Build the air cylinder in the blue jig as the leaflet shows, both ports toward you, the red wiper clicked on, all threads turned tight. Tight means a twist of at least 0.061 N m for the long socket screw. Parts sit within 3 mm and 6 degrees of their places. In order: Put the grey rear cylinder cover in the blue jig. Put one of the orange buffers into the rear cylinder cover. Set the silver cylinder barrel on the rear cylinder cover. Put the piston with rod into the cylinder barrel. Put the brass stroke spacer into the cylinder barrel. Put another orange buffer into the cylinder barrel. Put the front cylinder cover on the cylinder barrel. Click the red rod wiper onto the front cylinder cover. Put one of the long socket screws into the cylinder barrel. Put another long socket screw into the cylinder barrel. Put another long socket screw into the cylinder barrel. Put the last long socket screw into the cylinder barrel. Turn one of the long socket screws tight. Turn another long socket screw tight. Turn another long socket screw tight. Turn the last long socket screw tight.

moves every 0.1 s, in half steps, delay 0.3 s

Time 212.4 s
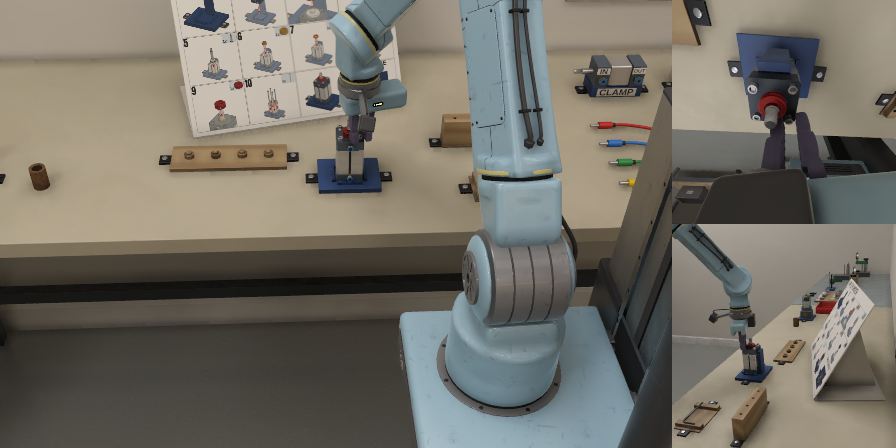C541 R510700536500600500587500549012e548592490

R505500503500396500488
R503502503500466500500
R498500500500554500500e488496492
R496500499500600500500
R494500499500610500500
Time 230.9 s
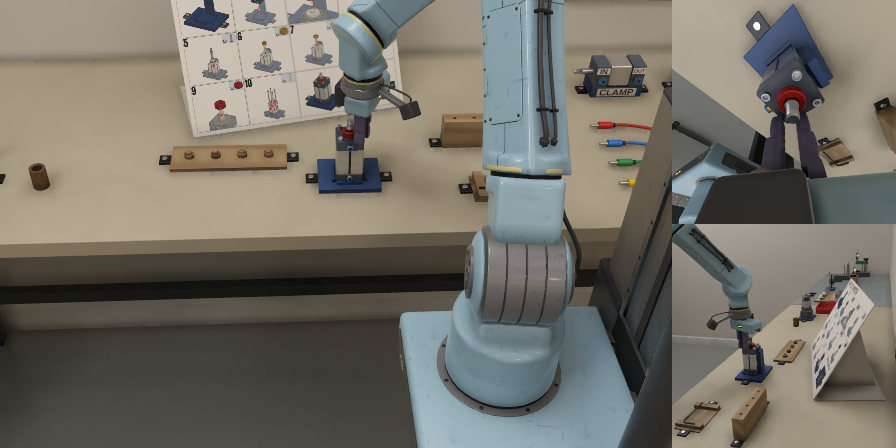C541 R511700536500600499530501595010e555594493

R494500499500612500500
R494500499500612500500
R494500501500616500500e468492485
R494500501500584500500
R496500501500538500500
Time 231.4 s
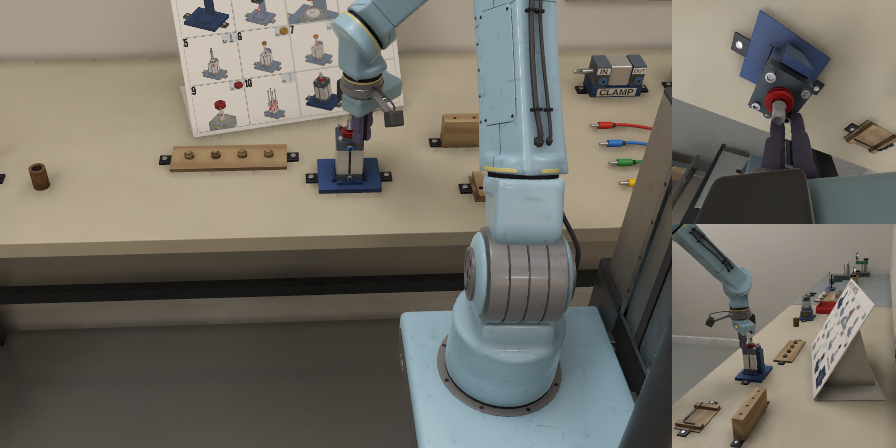C541 R511700536500600500579501561007e552593492

R498500500
hold
R500500500500498500510
R500500500500468500505
R502500498500422500500
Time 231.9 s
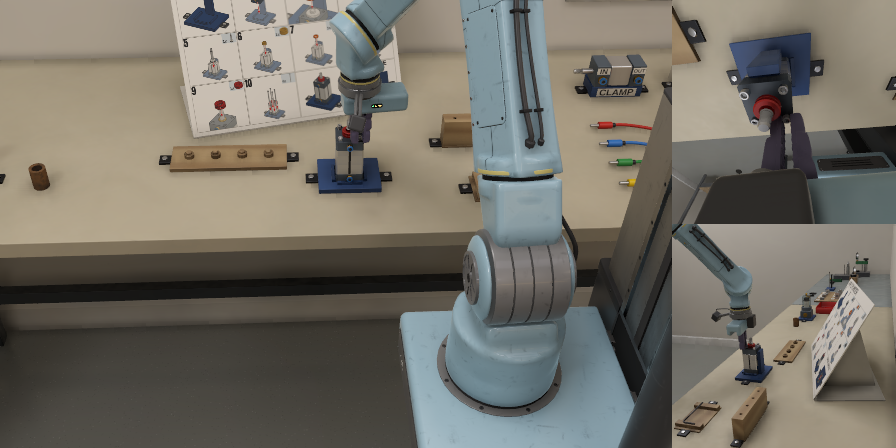C541 R510700536500600500599500516007e546592490

R505500497500394500500
R507500496500388500500e541510517
R506500501500388500500
R507500505500388500500
R505500503500430500488
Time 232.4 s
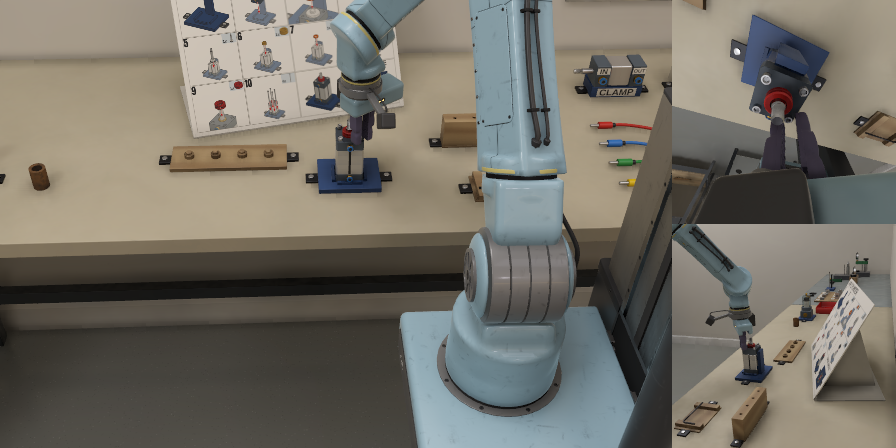C541 R510700535500600500572500569012e550593491

R500500500500520500500
R496500499500586502500
R494500499500608502500e472490486
R494500499500614500500
R494500499500616500500
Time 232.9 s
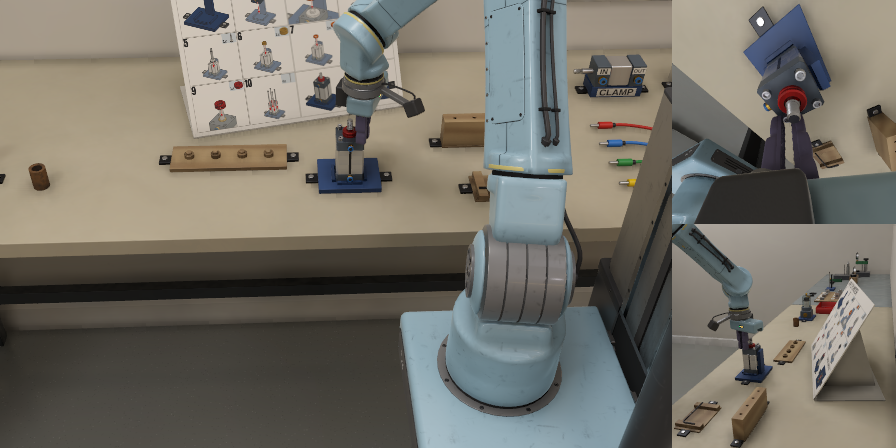C541 R511700536500600500548500588007e554594493

R494500501500586500510
R498500498500498500505
R502500498500420500500e530508514
R508500498500390500500
R508500500500386498500
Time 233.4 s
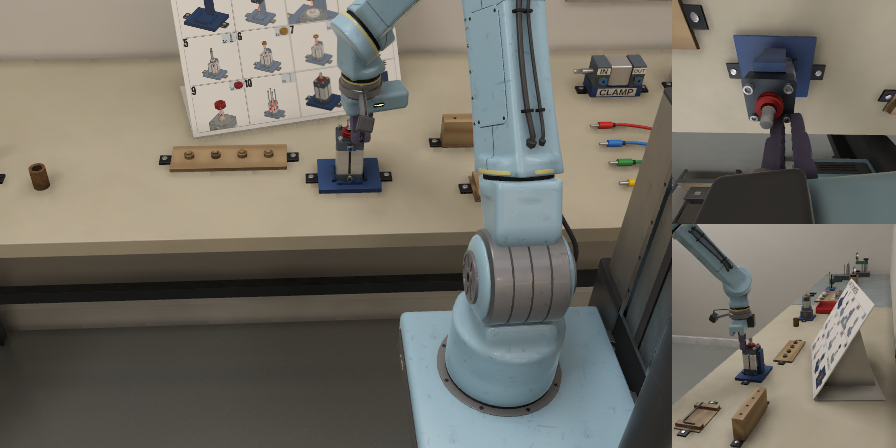C541 R510700536500600500593500536012e548592490

R504500501500388498500
R505500503500404500488e535514519
R503500503500480500500
R498500498500566500500
R493500497500604500500
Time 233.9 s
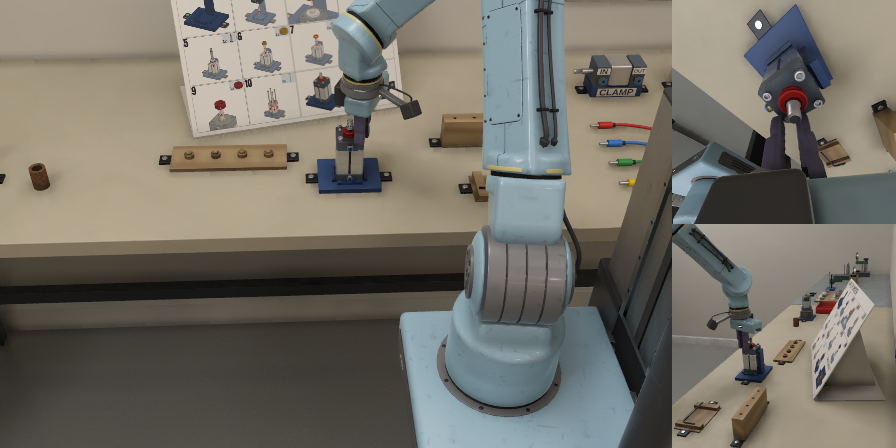C541 R511700536500600500528500596010e555594493

R496500499500612502500
R494500499500612500500e468492485
R494500499500610500510
R496500499498538500505
R499500496498446500500
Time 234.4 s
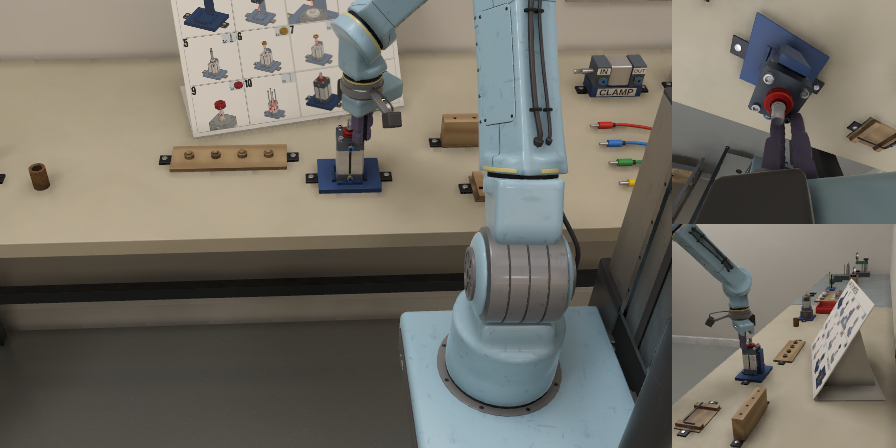C541 R511700536500600500587500549007e550592491

R504500499500422500500
R504500499500442500500
R502500500500458500500
R502500502500462500500e518504508
R502500500500462500500
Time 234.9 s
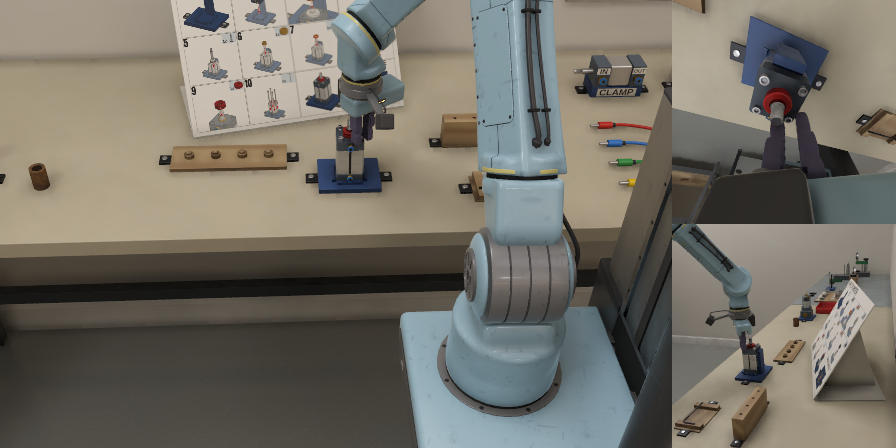C541 R510700535500600500579500562012e550593491

R502500500500462500500
R504500501500444500500
R507500503500414500500
R505500503500446500488
R498500500500530500500e495498497
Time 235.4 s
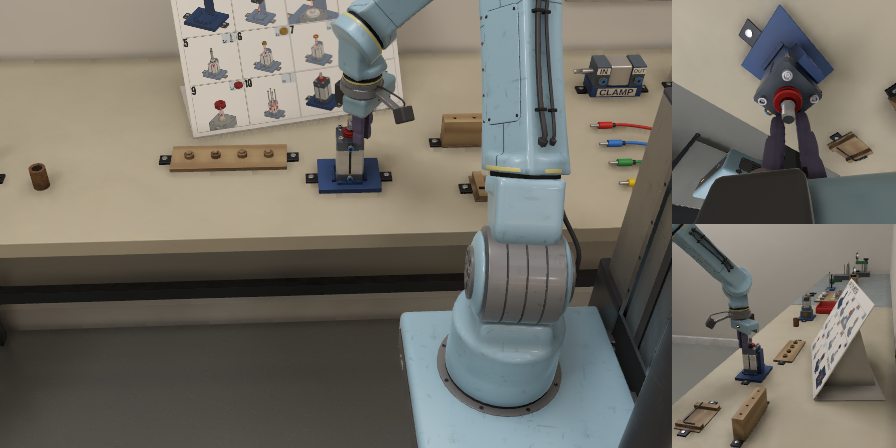C541 R511700536500600500543501590012e555594493

R494500499500590500500
R494500499500610500500
R494500499500612500500
R494500501500616500500e466490485
R494500501500580500510
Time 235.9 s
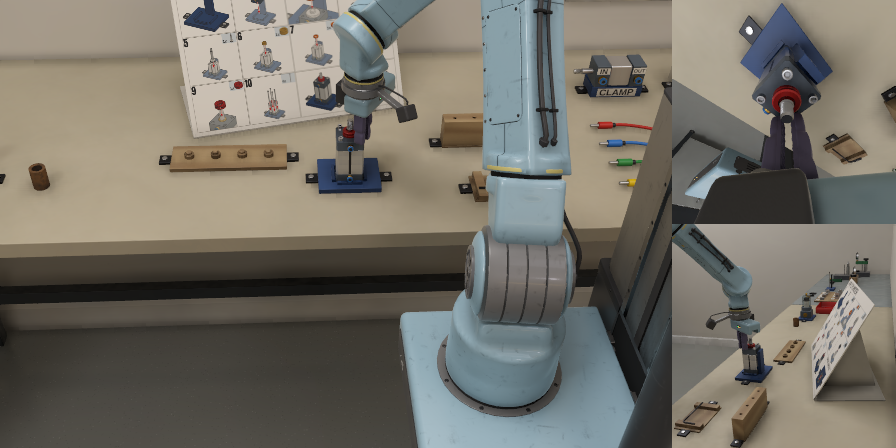C541 R511700536500600500567501574007e553593492

R498500498500492500505
R502500498500426500500
R506500499500428500500
R504500499500452500500
R502500500500460500500e516506509
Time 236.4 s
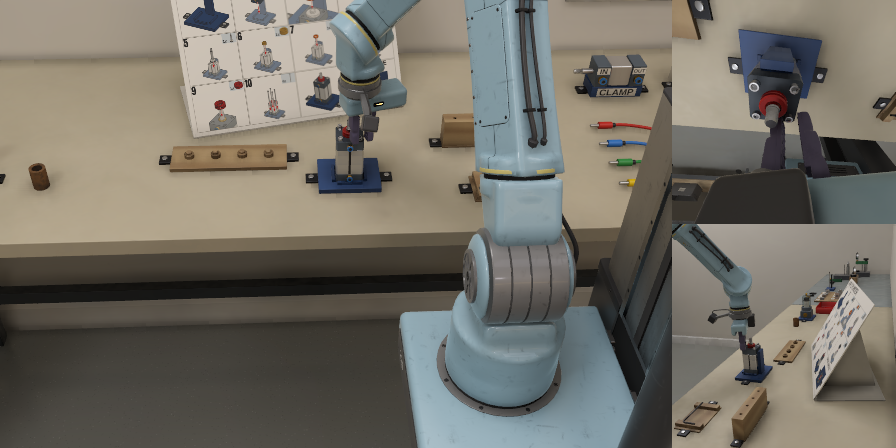C541 R510700536500600500585500553012e550592491

R502500500500462500500
R502500500500464500500
R502500500500456500500
R505500503500428500500
R505500505500418500488e528512516
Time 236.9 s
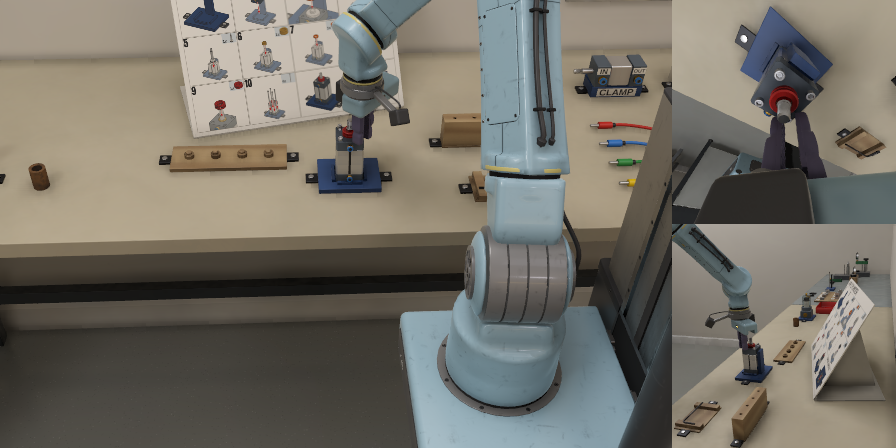C541 R511700536500600500560501580012e553593492

R502500502500484500500
R498500498500566500500
R493500497500604500500
R494500499500612500500e468490485
R494500499500614500500
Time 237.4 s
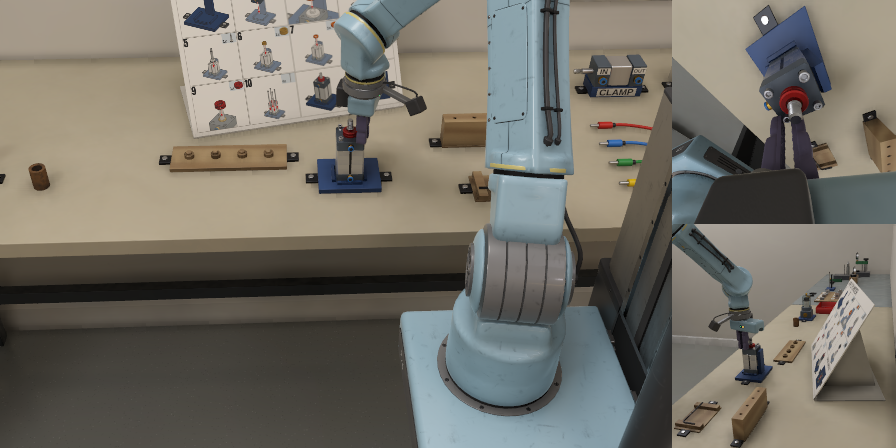C541 R512700536500600499531501595008e557595495

R494500501500612500510
R496500499500536500505
R500500498500444500500e521506510
R506500499500396498500
R508500498500388498500
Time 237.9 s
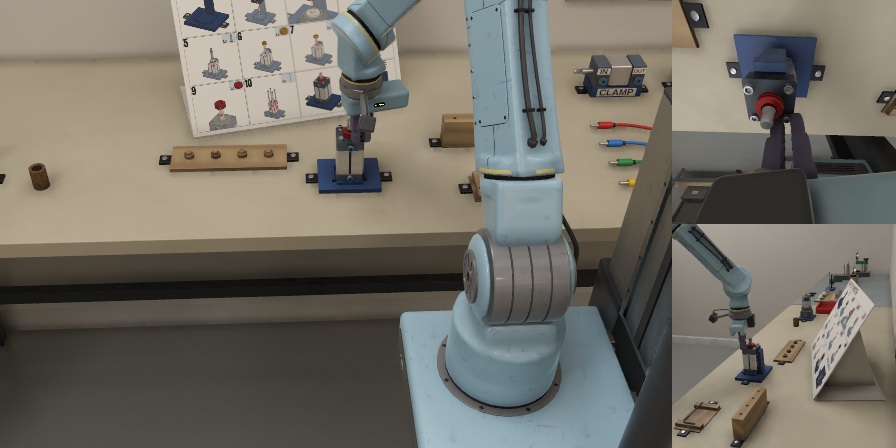C541 R510700536500600500595500530012e548592490

R506500501500386500500
R507500505500390500488e539516520
R503500503500450500500
R498500500500536500500
R495500497500594500500
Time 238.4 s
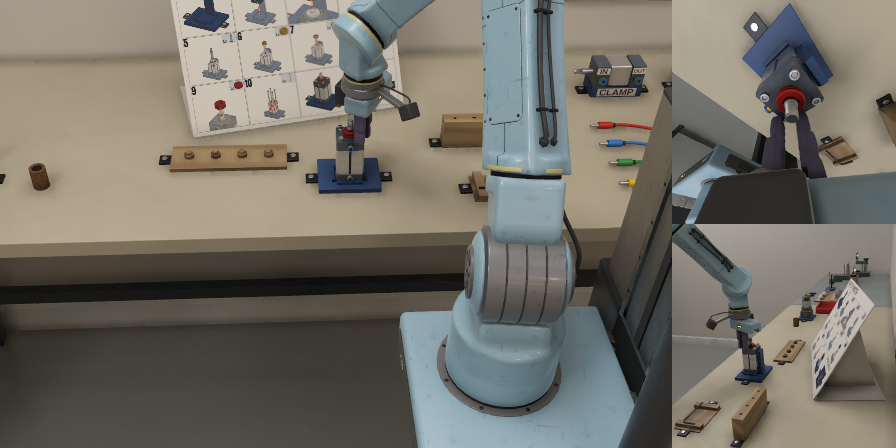C541 R512700536500600500525500597008e557595494

R493500497500610500500
R494500499500614500500e468490485
R492500502500616500500
R494500501500572500510
R498500498500480500505
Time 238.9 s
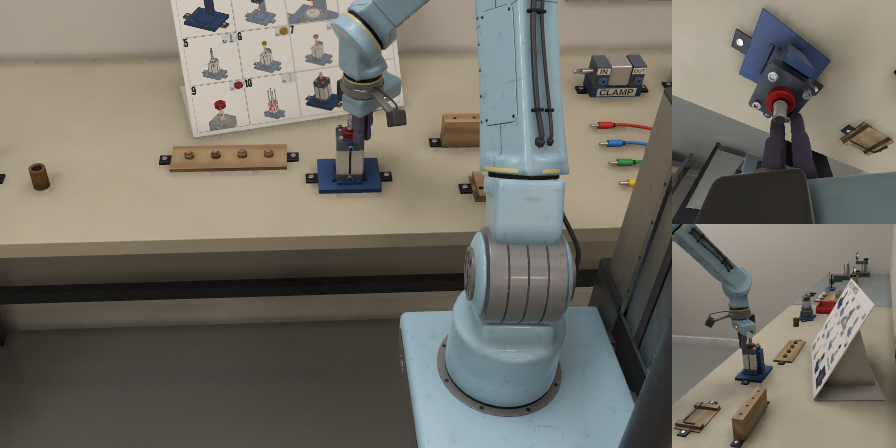C541 R511700536500600500582500557007e551593491

R503500497500412500500
R508500498500390500500e541510517
R506500499498386500500
R507500503498386500500
R505500503500416500488
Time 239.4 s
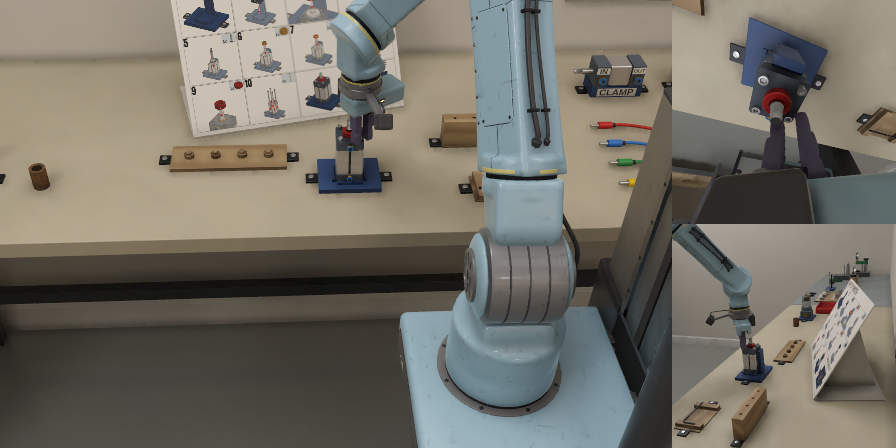C541 R511700536500600500576500565012e550592491

R500500502502502500500
R496500499500576500500
R496500499500608500500e470490486
R494500499500614500500
R494500501500616500500
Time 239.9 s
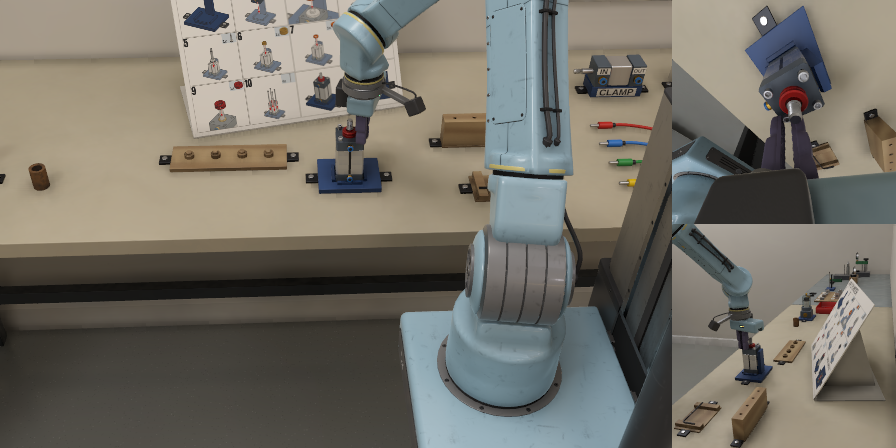C541 R512700536500600500534500594007e557595494

R494500501500608500500
R496500501500568500500
R498500500500524500500
hold
hold
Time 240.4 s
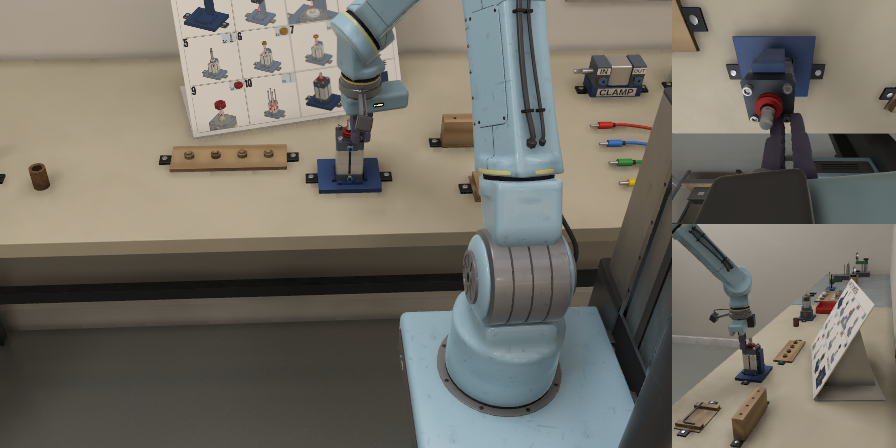C541 R510700536500600500598500518007e546592489

R502500498500450500510e523504509
R502500498500400500505
R506500499500384500500
R506500499500386500500
R506500501500390500500e539512518
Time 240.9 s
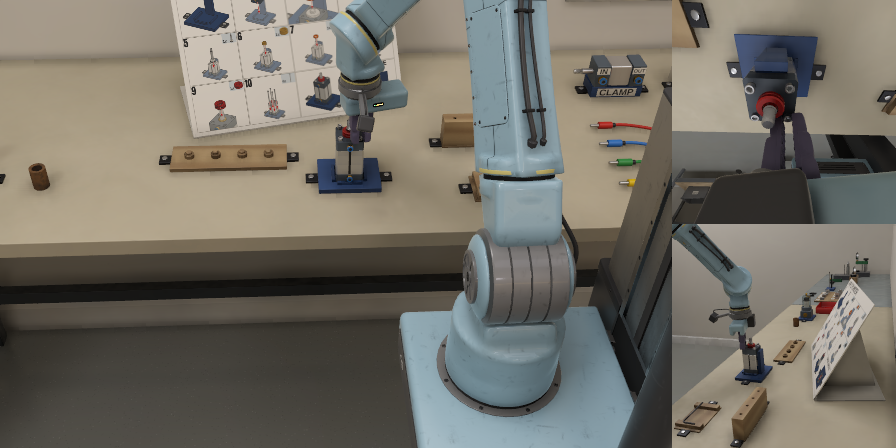C541 R510700536500600500587500550014e550593491

R507502503500394500488
R505502503500452500500
R500500500500524500500
R498500498500562500500
R498500498500570500500
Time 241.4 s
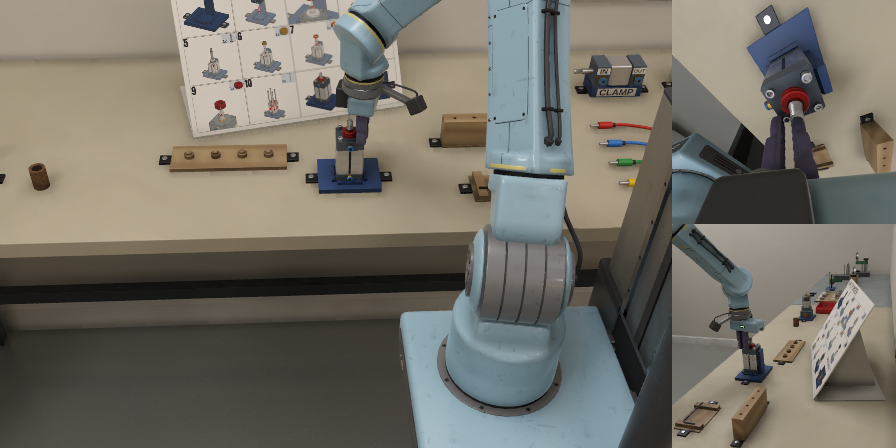C541 R512700536500600500517500599008e558595495

R496500499500570500500e481494490
R496500499500570500500
R496500499500570500500
R496500501500568500500
R496500501500570500500
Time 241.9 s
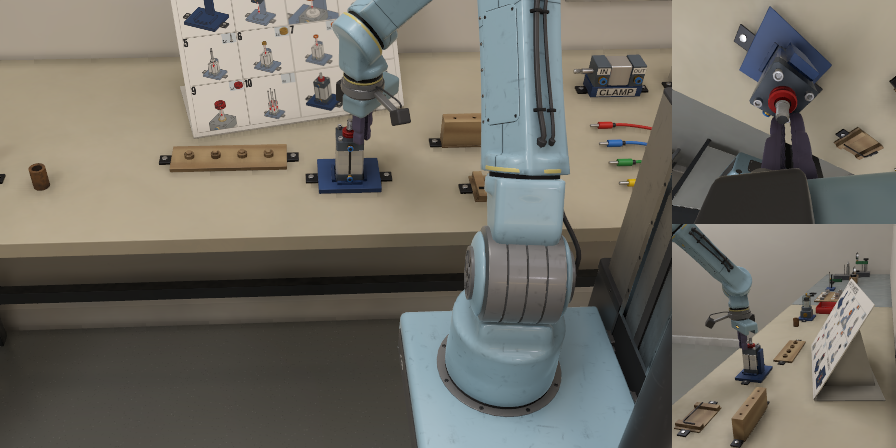C541 R511700536500600500567500574007e554593493

R496500501500568500500
R496500501500546500500
R500500500500480500500
hold
hold
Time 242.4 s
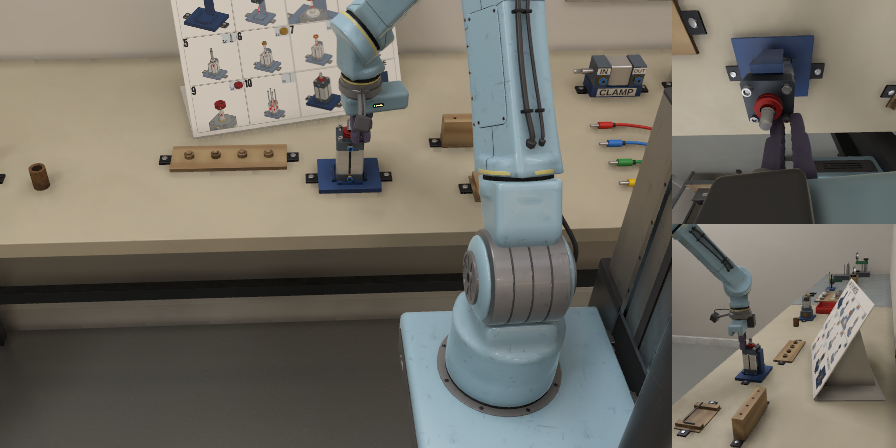C541 R510700536500600500598500520007e547592490

hold
hold
R501500496500456500510
R501500494500412500505
R505500497500396500500e536508514
R506500501500398500500
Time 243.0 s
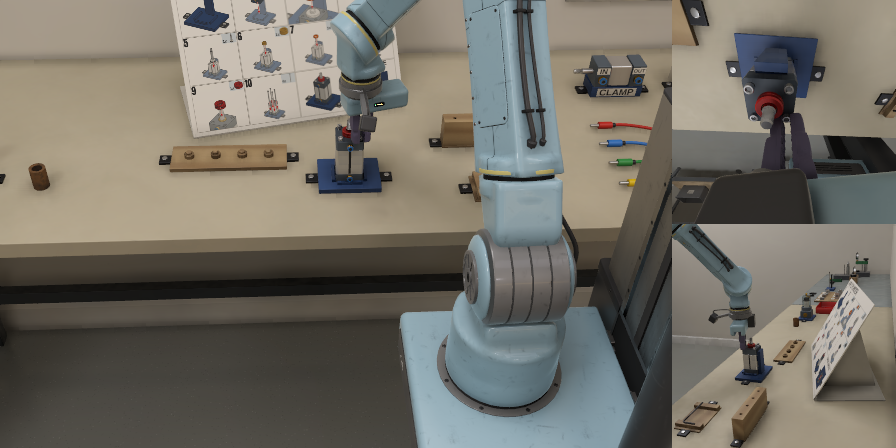C541 R510700536500600500595500532007e547592490

R507500503500398500500
R505500503500408500488
R503500503500470500500e514506507
R498500500500534500500
R497500497500566500500
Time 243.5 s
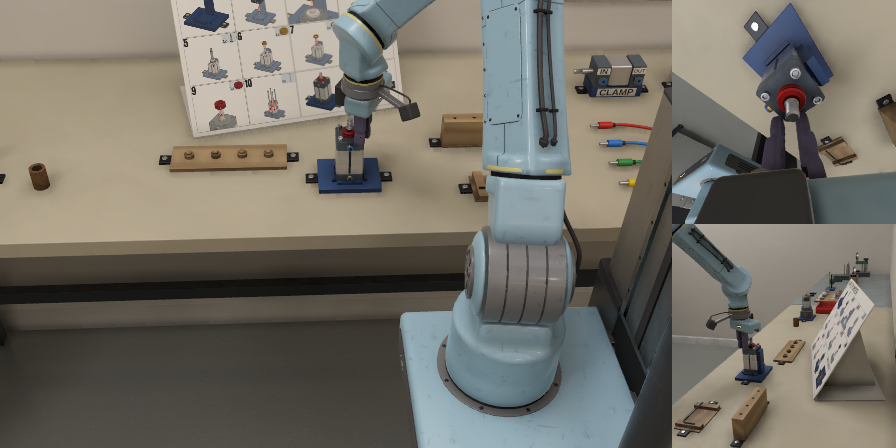C541 R511700535500600500525500597010e557595494

R497500497500572500500
R495500497500572500500
R496500499500570500500
R496500499500570500500e482496494
R496500499498570500500
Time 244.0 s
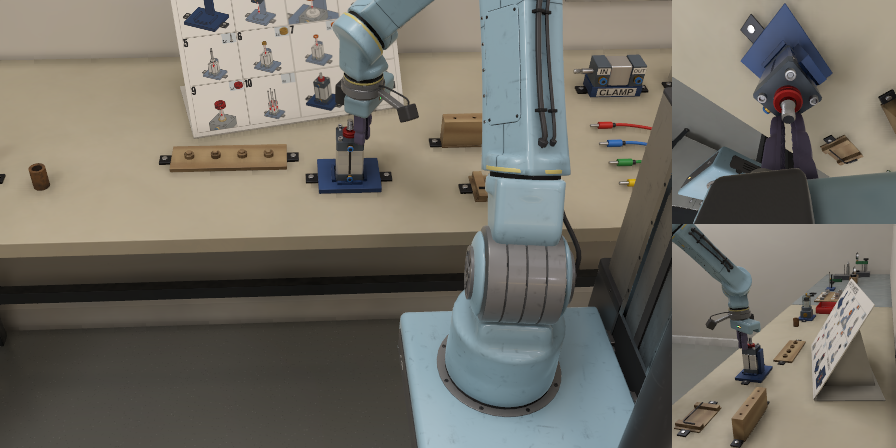C541 R511700536500600500558500581007e552593492

R496500501498568500500
R496500501500564500500
R498500500500540500500
R498500500500516500500
hold
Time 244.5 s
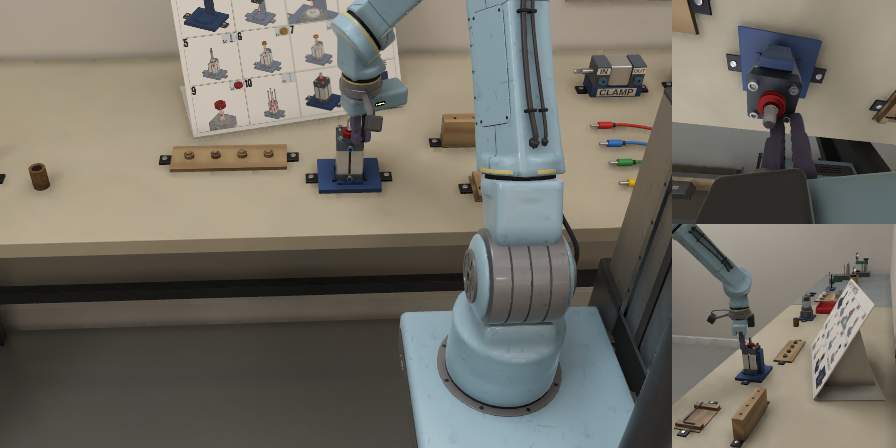C541 R510700536500600500596500529007e547592490

hold
R500500500500500500510
R500500500500500500508
hold
hold
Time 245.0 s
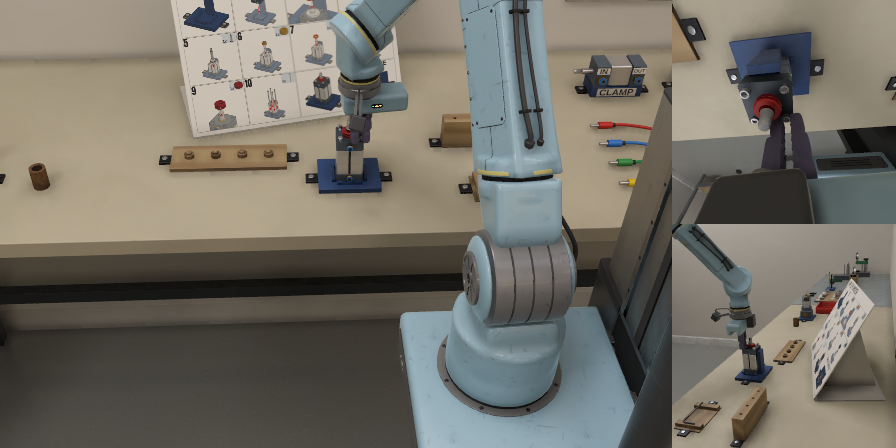C541 R510700536500600500599500517007e546592489

hold
R498498498
R496494499
R496484499
R496474501500496500500
R495464505500480500500
R490460510500460500500
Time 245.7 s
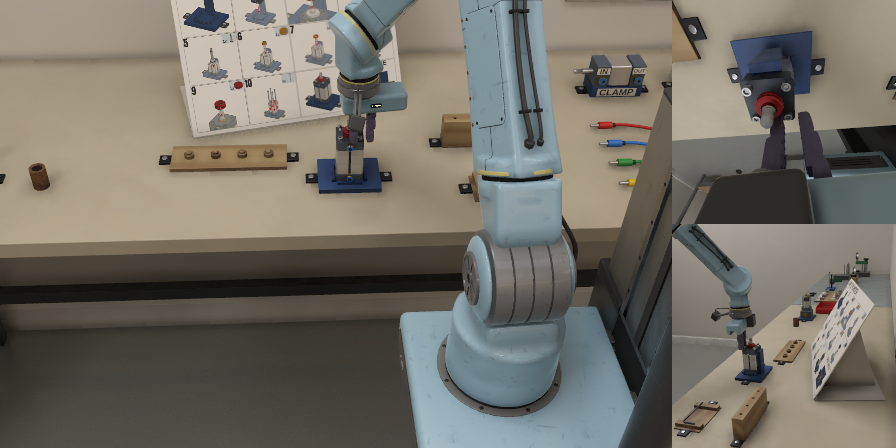C541 R510699536500600500599500517015e546591489

R483468514500440500500e518502506
R477478517500426500500
R478492521500422500500
R476504520500420500500
R479518517500428500500
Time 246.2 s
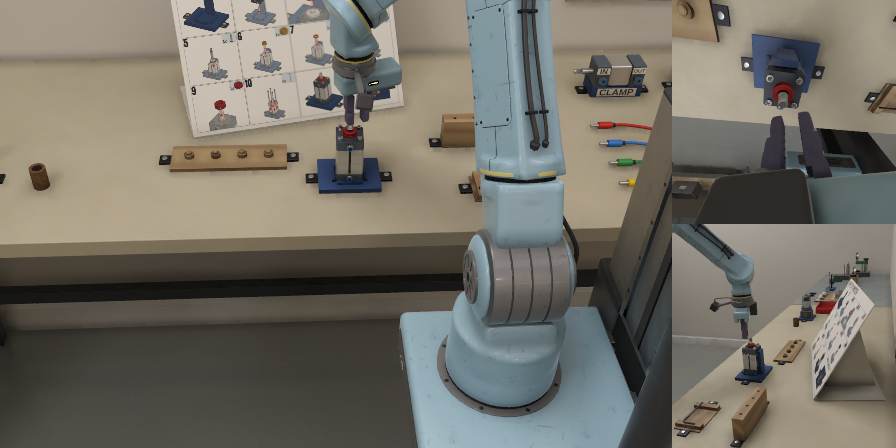C541 R507690537500600500590500544015e548590487

R483528516500438500500
R488534511500458500500
R493538506500476500500e502524528
R498532500
R500522500
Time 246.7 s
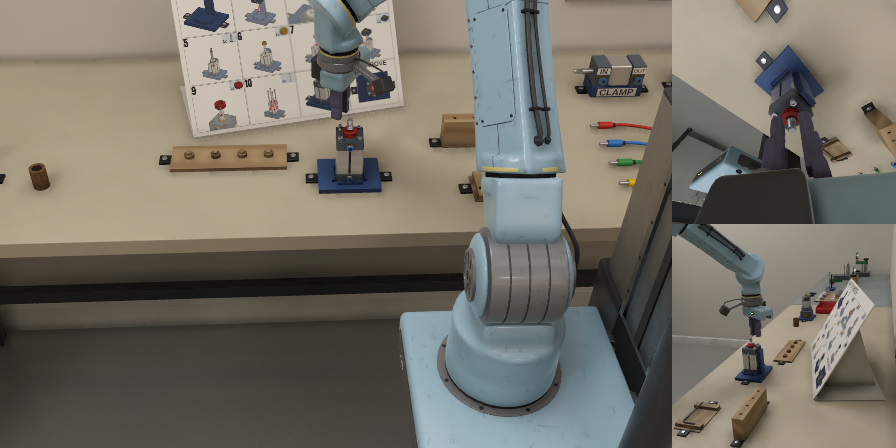C541 R501694543500600500537500593015e549597497

R500510500
R500504500
hold
hold
R500500502500484500497
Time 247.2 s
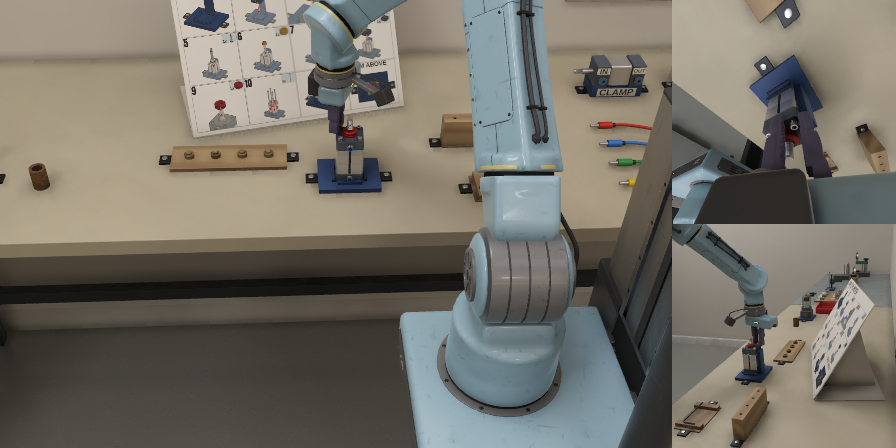C541 R500700543500600500531500595015e549600500

R503500505500470500500
R503500505500468500500
R503500503500480500488
R498500502500530500500
R497500505500584500500
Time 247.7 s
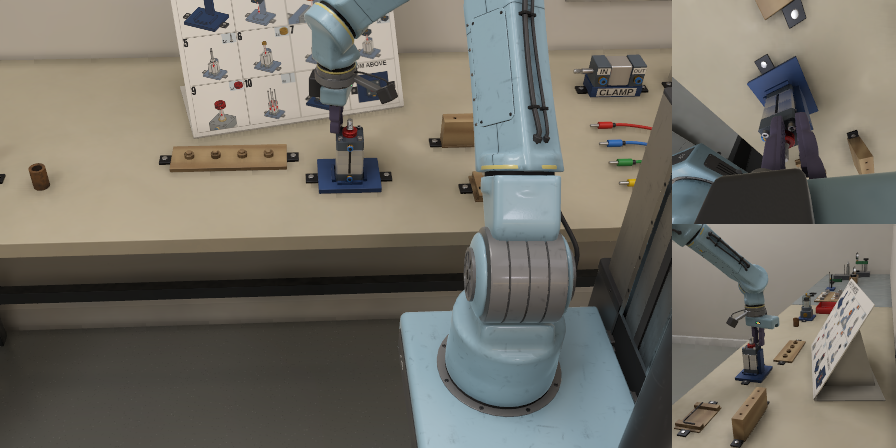C541 R501700544500600500515500599012e551601501

R499500504500610500500e475490487
R499500504500614500500
R501500506500616500500
R501498504500606500510
R498498500500530500506
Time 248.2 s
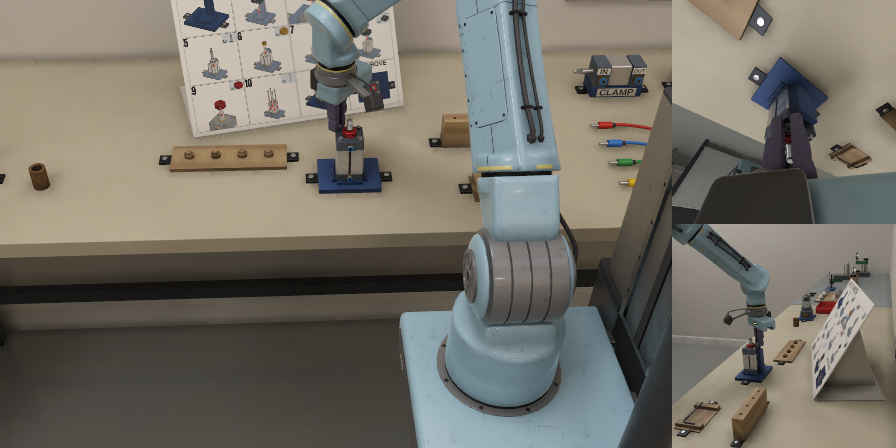C541 R501700545500600500568500574007e547599499

R497500497500438500500e521506510
R499502494500392500500
R501500494500384500500
R501500494500384500500e534510515
R505500495500394500487
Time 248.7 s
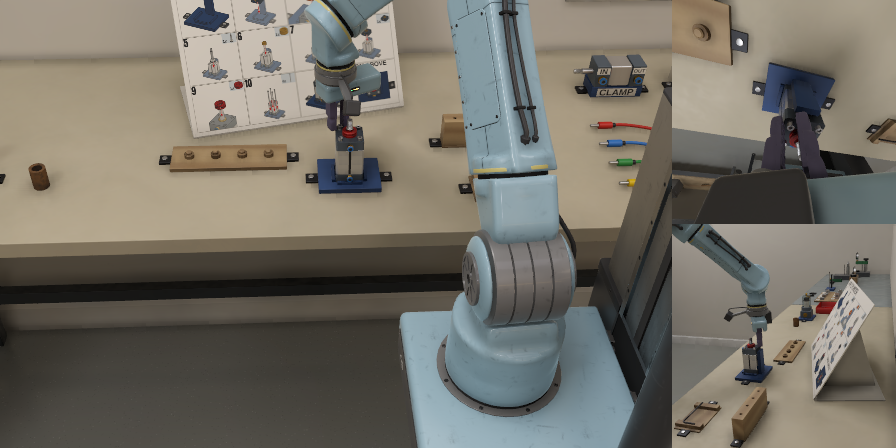C541 R501700545500600500575500566013e545599498

R504500499500464500500
R499500504500554500500
R497500507500604500500e475492489
R499500506500614500500
R499500506500616500500
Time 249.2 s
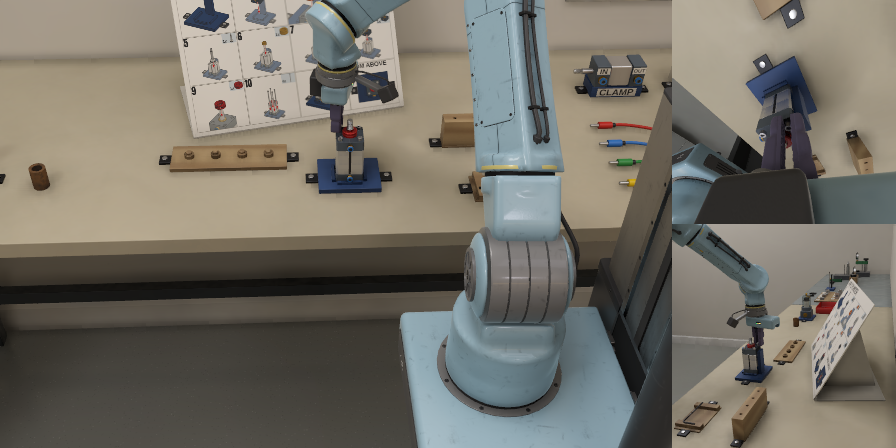C541 R501700545500600499537500593007e549600500

R501500504500612500510
R498500500500548500506
R497500497500452500500e516506509
R499500496500398500500
R501500494500384500500
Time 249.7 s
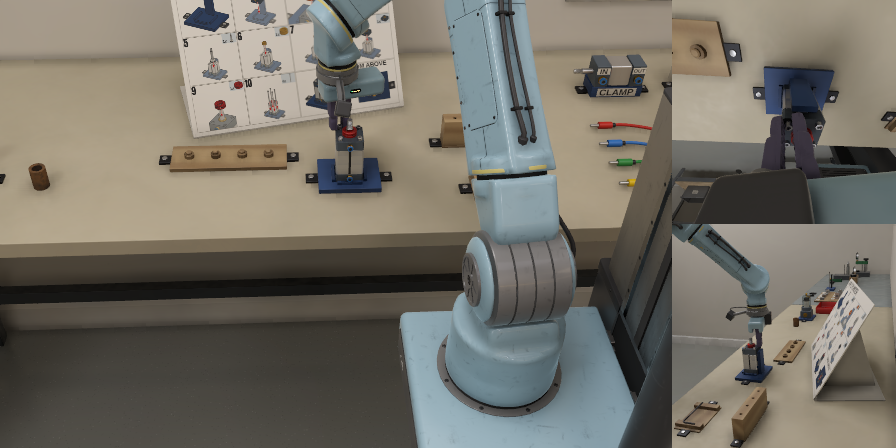C541 R501700546500600500595500530013e542598496

R500500492500386500500e532510515
R503500495500388500487e535510517
R504500499500446500500
R498500502500536500500
R497500505500596500500
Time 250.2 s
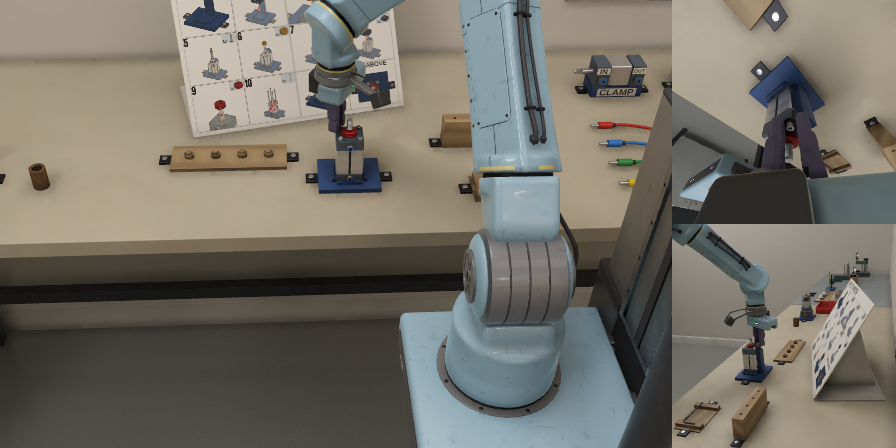C541 R501700544500600499535501594011e548600500

R499500506500614500500e470492486
R499500506500618500500
R501500506500616500500
R498500502500564500510
R495500497500470500506e510504506
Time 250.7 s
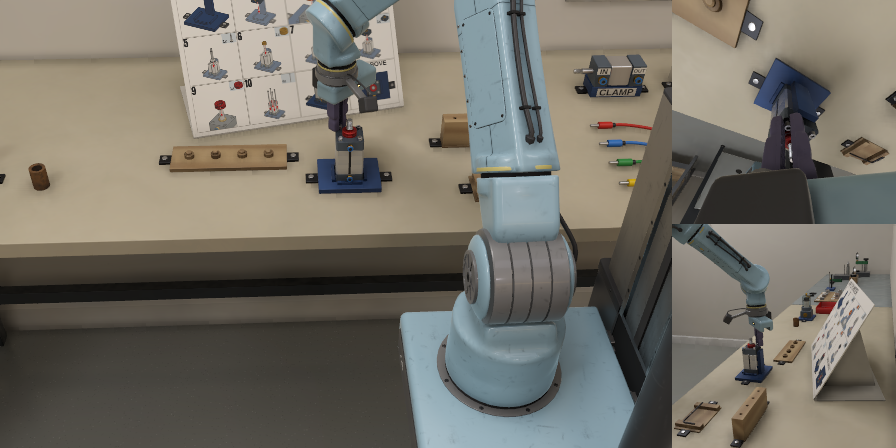C541 R501700546500600500583500555007e544599498

R499500494500406498500
R501500494500384498500
R501500494500384500500e535510517
R503500495500384500500
R505500497500428500487
